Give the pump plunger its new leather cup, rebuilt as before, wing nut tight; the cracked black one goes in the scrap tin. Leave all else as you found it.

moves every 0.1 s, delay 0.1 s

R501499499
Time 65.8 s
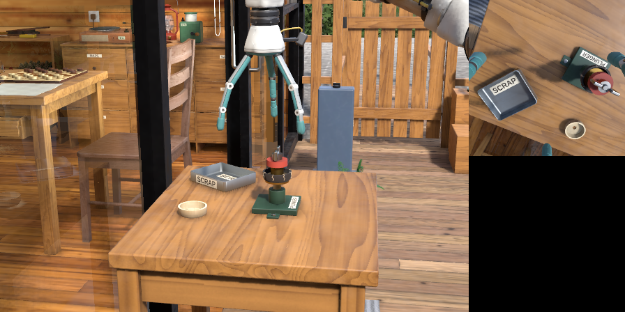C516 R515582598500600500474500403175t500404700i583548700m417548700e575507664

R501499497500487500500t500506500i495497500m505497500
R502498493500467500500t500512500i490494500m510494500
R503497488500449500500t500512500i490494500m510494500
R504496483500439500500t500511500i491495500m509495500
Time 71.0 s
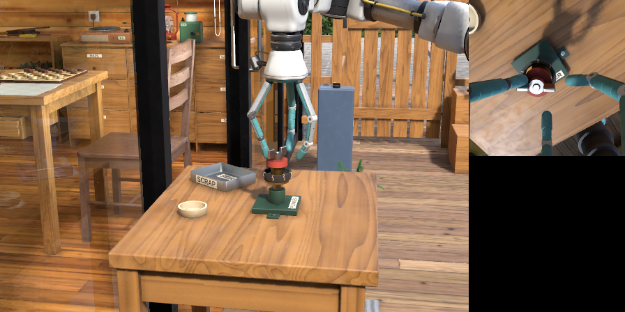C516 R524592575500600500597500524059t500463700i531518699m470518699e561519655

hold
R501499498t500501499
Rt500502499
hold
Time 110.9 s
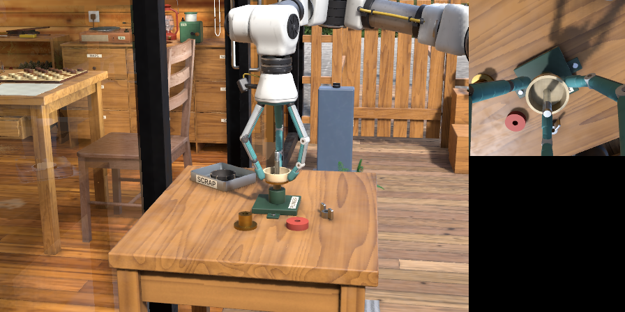C516 R520603574500600500593500536051t500469699i528517699m472517699e559525654

Rt500509499i486492496
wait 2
R501499499t500505499i493496498m507496498
R501498499t500500499i500500501m500501500
Rt500499500i501501500m499501500
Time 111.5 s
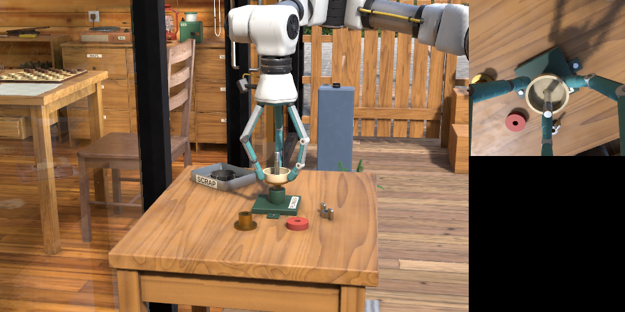C516 R520603574500600500593500536052t500468699i528517699m472517699e559525654

R501496499t500499500i501501500m499501500
R501489499t500498500i501501500m499500500
R501481499t500497500i502501500m498501500
R501468499t500495500i504502500m496502500
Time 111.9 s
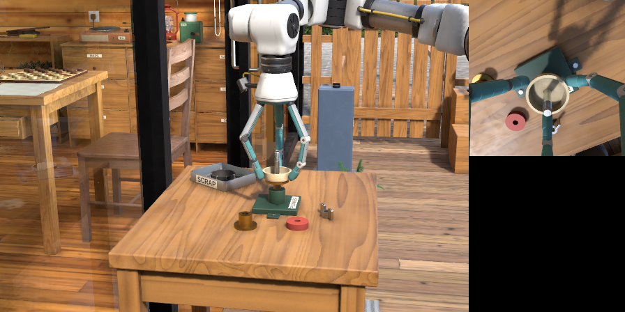C516 R520602574500600500593500536056t500466699i530518699m470518699e559525654

R500459497
R494458488m498501500
R487464477t500499500
R479478463
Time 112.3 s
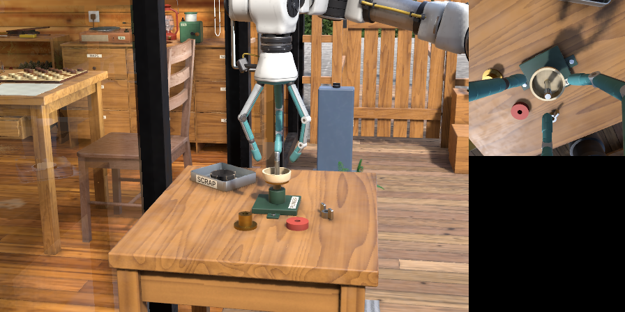C516 R519591574500600500593500536064t500462699i533520699m466520699e559520653

R473491453
R471506448
R471519449
R476534457
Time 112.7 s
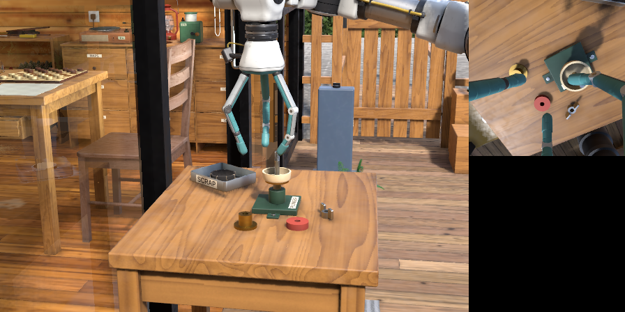C516 R513586563500600500593500536065t500461699i533520699m466520699e551517640

R482544467
R490547480
R495544489e493521491
R498535495
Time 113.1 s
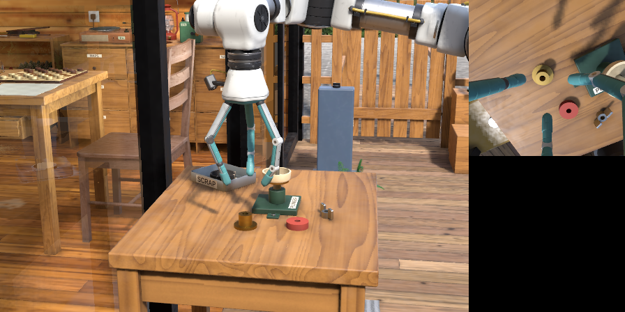C516 R504599550501600500593499536065t500461699i533520699m466520699e545524629

R500526498
R501515499
hold
R501502499
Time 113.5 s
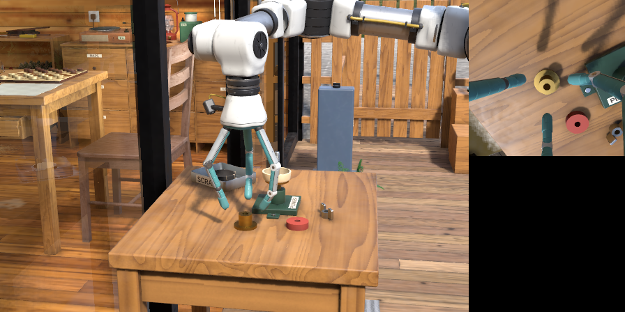C516 R504609549500600500593500537065t500461699i533520699m466520699e544528628

hold
hold
R500505499t500502500i498498500m502498500
R500511499t500508500i493496500m507496500
R500515499t500511500i490494500m510494500
